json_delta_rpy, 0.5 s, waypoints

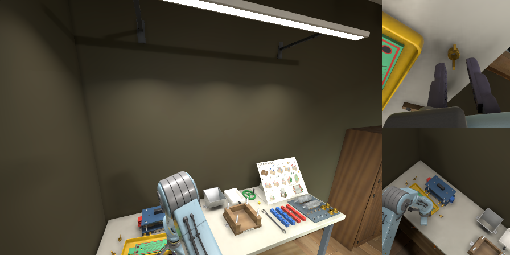R 509 99 38, -1 0 -100, -74 -67 1, 24. Base. Camera 30 158 773, 94 -27 -21, -28 -96 0

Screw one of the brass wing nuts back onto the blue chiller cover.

{"arm": {"position": {"x": 0.6, "y": -3.2, "z": -22.2}, "rotation": {"roll": 0.0, "pitch": 0.0, "yaw": 0.1}, "grip": 0.28}}
